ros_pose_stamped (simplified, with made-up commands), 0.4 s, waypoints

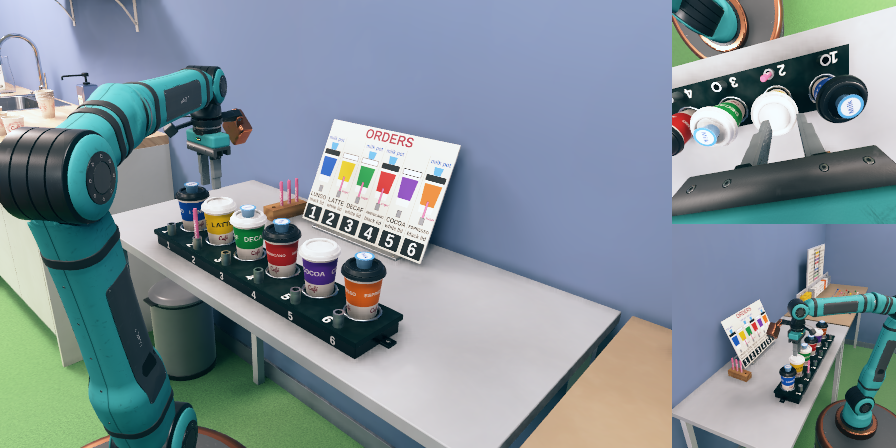R 260 350 188, 0 0 -100, -39 92 0, 35. Base. Camera 60 -871 572, 37 85 -37, 92 -39 2
pose: {position: {x: 0.2600, y: 0.3498, z: 0.1880}, orientation: {x: 0.200, y: -0.980, z: -0.002, w: 0.000}}
gripper: {position: 0.0353}
base: {forward: 0.0000, left: 0.0000, turn_left: 0.000}

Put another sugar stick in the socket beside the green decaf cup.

pose: {position: {x: 0.3895, y: 0.4567, z: 0.1731}, orientation: {x: 0.201, y: -0.980, z: 0.000, w: -0.001}}
base: {forward: -0.0001, left: 0.0001, turn_left: 0.000}
